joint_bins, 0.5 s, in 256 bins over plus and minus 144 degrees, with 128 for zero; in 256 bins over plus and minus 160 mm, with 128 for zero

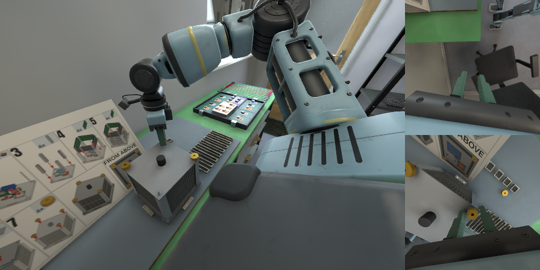R joints -10 138 37 105 122 -69 170, 500 -291 976, 0 0 -100, 77 -64 0, 33. L joints 151 79 -85 122 116 -116 126, 346 381 1083, 0 0 -100, -97 25 0, 26. Torso joints 364. Base. Head -55 38. Camera 178 -71 1278, 45 -65 -62, -82 -57 0

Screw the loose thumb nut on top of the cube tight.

125 125 133 128 125 125 93 77 128 128 128 128 128 128 128 60 128 128 128 128 128 128
